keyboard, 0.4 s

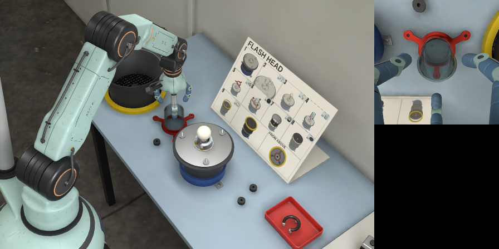R -46 1295 1235, 0 100 -1, -8 1 100, 80, tips 0 -48 147, 42 24 146, -42 24 147. Base. Camera 1408, 0 75 66, 100 0 0

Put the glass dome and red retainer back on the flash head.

> f37 x10 thumb 0 5 0 index -4 -3 0 middle 4 -2 0
